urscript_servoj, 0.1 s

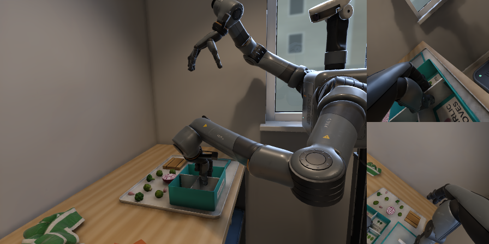R joints 115 42 -58 79 -99 102 -120, 504 51 477, 0 0 -100, 100 0 0, 96, tips 17 -13 122, 29 106 123, 6 107 125, -18 107 121. L joints 21 61 -22 113 102 -76 -58, 477 196 61, 0 -10 -99, 7 99 -10, 0, tips 17 -38 123, 24 -52 124, 6 -51 124, -14 -42 56. Torso joints 671. Base. Camera 271 928 427, 35 -92 -19, -94 -35 -6
servoj([2.0050, 0.7386, -1.0158, 1.3783, -1.7212, 1.7837, -2.0913]) # right
rq_move(0) # right
set_thumb([0.017, -0.013, 0.122]) # right
set_index([0.029, 0.106, 0.123]) # right
set_middle([0.006, 0.107, 0.125]) # right
set_ring([-0.018, 0.107, 0.121]) # right
servoj([0.3669, 1.0688, -0.3785, 1.9688, 1.7786, -1.3310, -1.0101]) # left
rq_move(255) # left
set_thumb([0.017, -0.038, 0.123]) # left
set_index([0.024, -0.052, 0.124]) # left
set_middle([0.006, -0.051, 0.124]) # left
set_ring([-0.014, -0.042, 0.056]) # left
set_torso([0.671])
set_base([0.000, 0.000, 0.0000])

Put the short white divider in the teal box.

servoj([2.0046, 0.7378, -1.0163, 1.3768, -1.7216, 1.7831, -2.0922]) # right
servoj([0.3635, 1.0626, -0.3856, 1.9611, 1.7698, -1.3260, -1.0189]) # left
set_thumb([0.020, -0.057, 0.115]) # left
set_index([0.023, -0.040, 0.119]) # left
set_middle([0.006, -0.043, 0.120]) # left
set_ring([-0.013, -0.042, 0.056]) # left
set_base([0.000, 0.000, -0.0005])
